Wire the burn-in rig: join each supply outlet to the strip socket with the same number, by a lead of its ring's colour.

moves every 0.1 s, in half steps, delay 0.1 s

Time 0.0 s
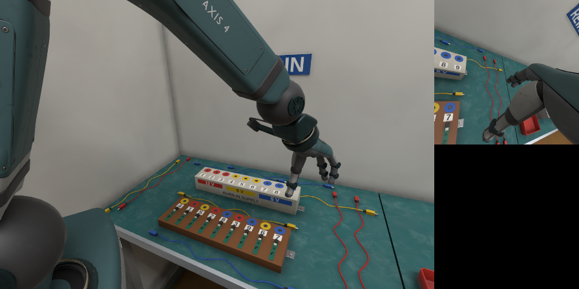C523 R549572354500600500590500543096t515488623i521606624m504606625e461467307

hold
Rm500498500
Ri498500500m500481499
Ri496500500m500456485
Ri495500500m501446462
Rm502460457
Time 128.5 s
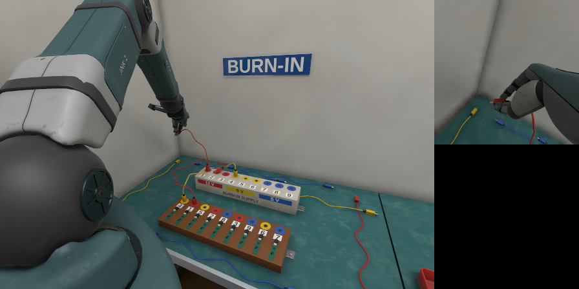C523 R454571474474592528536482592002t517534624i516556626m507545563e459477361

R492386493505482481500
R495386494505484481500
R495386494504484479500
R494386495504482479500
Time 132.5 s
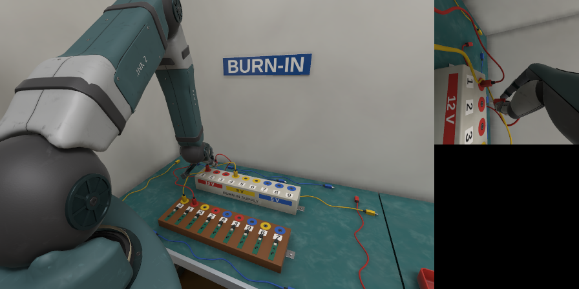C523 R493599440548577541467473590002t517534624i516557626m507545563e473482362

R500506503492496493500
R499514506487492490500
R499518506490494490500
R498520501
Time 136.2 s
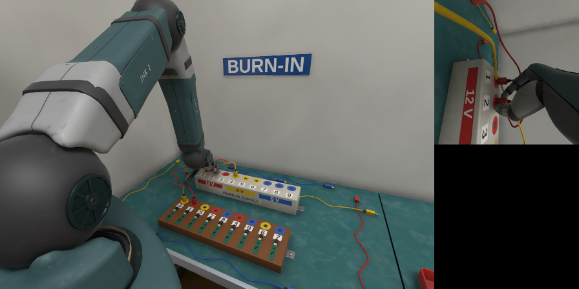C523 R493607440551577538462481590010t515529624i515564625m507544565e474487365

R498496501i499503500m500501505
R492476496t501500500m500500503
R486454488500498500500i500501500m500500502
R479438483500498500500m500500502
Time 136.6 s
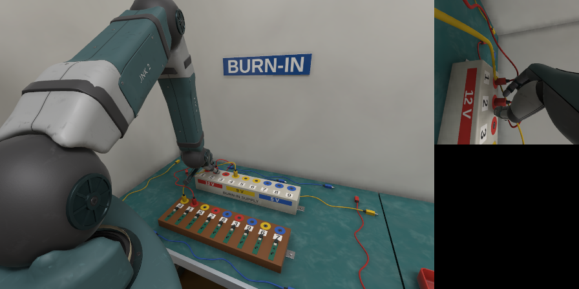C523 R492604439551577539461480590014t515527624i515568625m507544570e473483363

R479432483500498500500m500499503
R486436488498498501500i500499500m499500502
R494442495500500503500m499500502
R499442498500506510500m500501502
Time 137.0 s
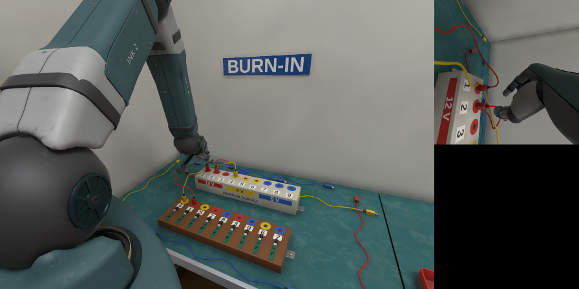C523 R488590436550577539460480590014t515527624i515568625m506543573e470471355

R503438500502512519500
R503436500502518526500
R503436500503520530500
R501442507505520532500
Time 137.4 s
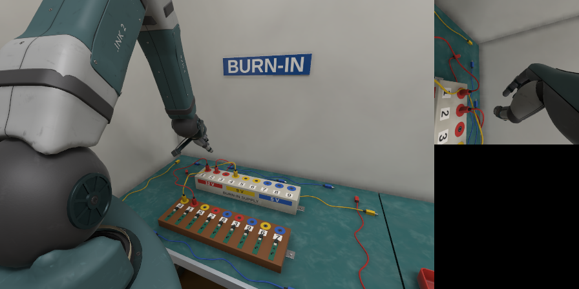C523 R488578436541584536472474592014t515527624i515568625m507544574e469463346

R497450512506520534500
R490462520506520534500
R485470527506518534500
R480482530505514529500
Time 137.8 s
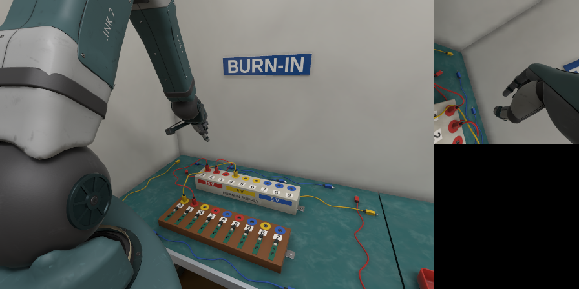C523 R486568439525590534493466594014t515527624i515568625m507544574e468459342

R480492530503512523500
R481500528502510522500
R479504529503508520500
R475510537503510523500
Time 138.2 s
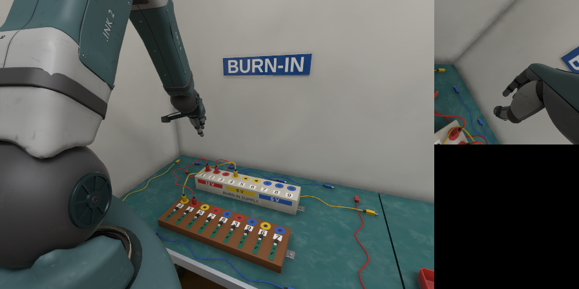C523 R481567446512593534508464593014t515527624i515568625m507544574e467461344

R470516543503514530500
R470524546503516533500
R470532543503518533500
R472540539504518535500
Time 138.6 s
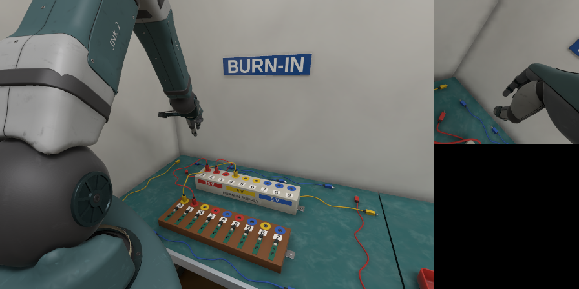C523 R475571455495593536525467591014t515527624i515568625m507544574e466467352

R474544538504518535500
R476548534503518533500
R480550530501518534500
R486552524501520534500
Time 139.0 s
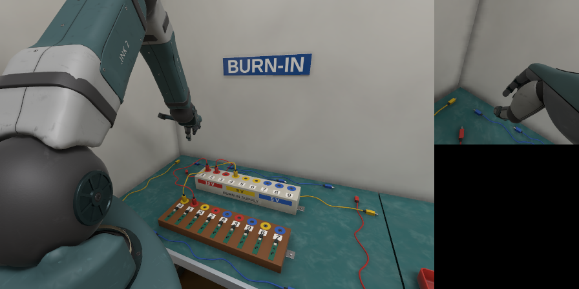C523 R469580463477589539545474586014t515527624i515568625m507544574e465477360

R491556517503520533500
R495560509502520532500
R498562504502522532500
R501562502502522532500
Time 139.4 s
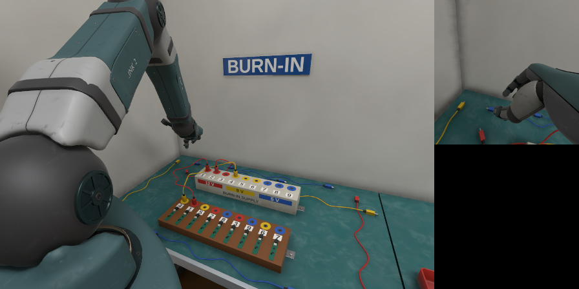C523 R466592466463581545562486577014t515527624i515568625m507544574e465487367

R502566499500522530500
R503578498500516523500
R503588498501510514500
R502578499501506507500
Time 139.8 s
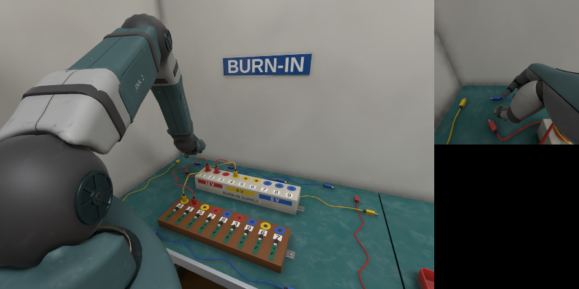C523 R466607466454573551573499568014t515527624i515568625m507544574e466499372

R502558499
R502530499
hold
hold
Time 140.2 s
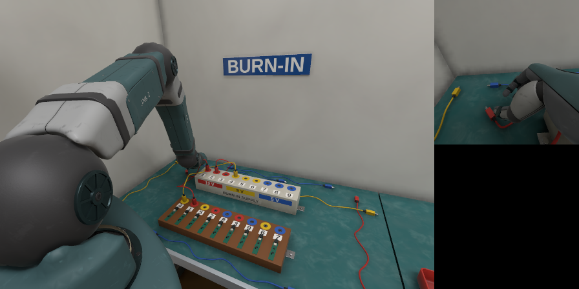C523 R466618466454572551575500567014t515527624i515568625m507544574e466506374

hold
hold
R485508504500498500500
R471516505500496500500
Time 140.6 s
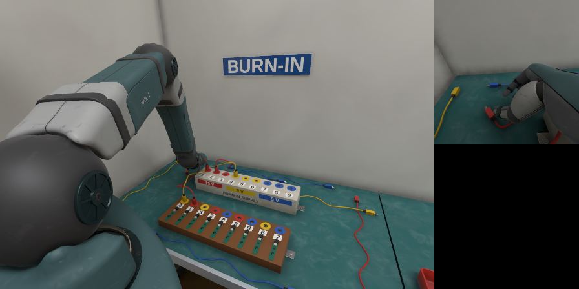C523 R466618466454572551574500567014t515527624i515568625m507544574e466506375

R468522505502494499500
R474524502
R486522501501498502500
R494520502
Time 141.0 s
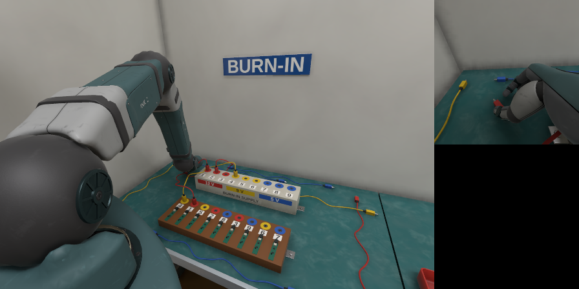C523 R460622467452572550572500569014t515527624i515568625m507544574e463511376

R498514501500500500500
hold
Rt499504500i500496500
hold
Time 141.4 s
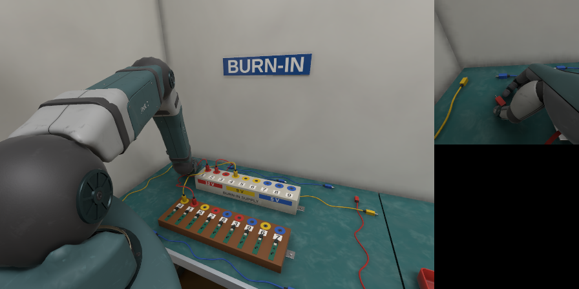C523 R460624468452572550572500569014t516526624i515567625m507544574e463512376

Ri500496500
Rt499504500i500495500
Rt499504500i500494500
Rt499504500i500493500
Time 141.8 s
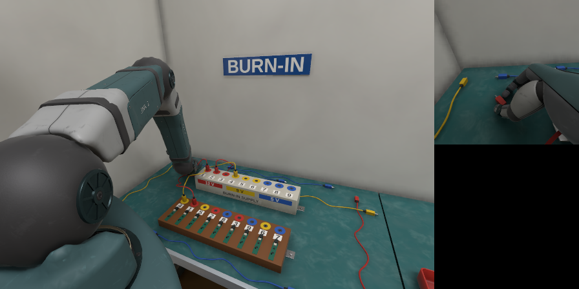C523 R460624468452572551572500569009t516530624i515565626m507544574e463512376

Rt500504500i501492499
Rt500504500i501490499
R495506496t500502500i501494499
Rt500504499i501493498m500500499
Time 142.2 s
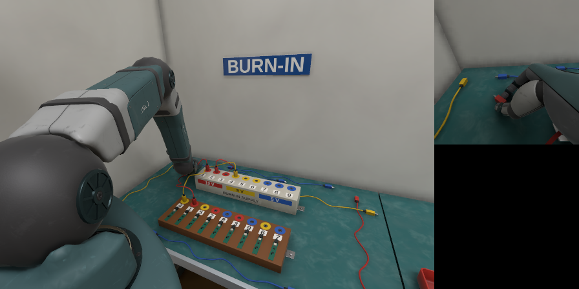C523 R460624468452572551572500569003t516534625i516560627m507544574e463512376

R497506500t500508497i502488496m500500497
Rt500512495i502485494
R500504500i502486495m500500497
R498498501495496494500t500512496m500500497
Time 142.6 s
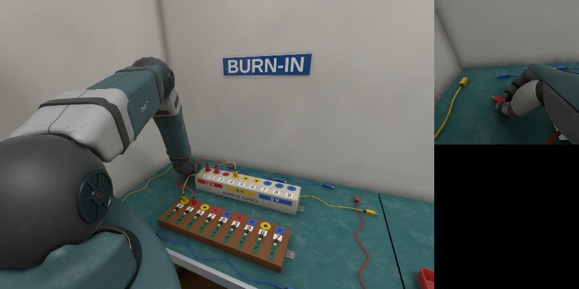C523 R459624467452572550572500569001t516535624i516558626m507544572e463512376

R498492501490490487500m500500497
R500484503487486483500t501510497i502489496m500500497
R498476504483482478500t501506499i501493498m500500497
R498474504482478476500t502505499i501494498m500500497
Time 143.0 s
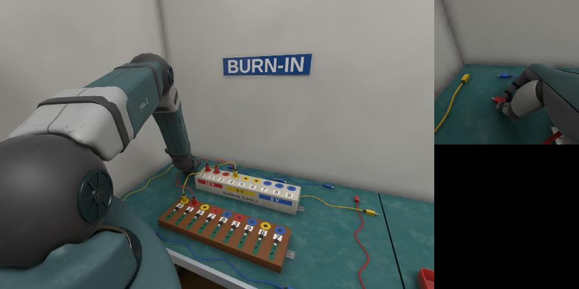C523 R459622468456580541566498575001t515535623i516558626m507544568e463508375

R496474505482478476500m500500497
R498478504483478478500
R498478504484478479500
R497482502488482484500
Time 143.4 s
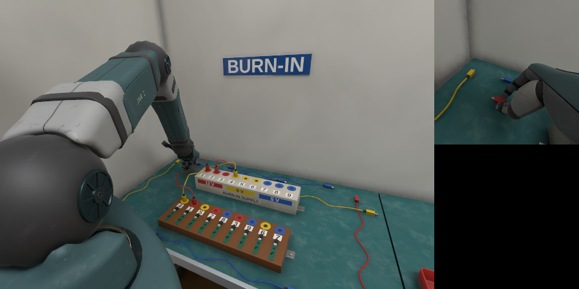C523 R459618468465591523553499585002t515535624i516558626m507544565e463503374

R498486504491486489500
hold
R500498500499498498500
hold
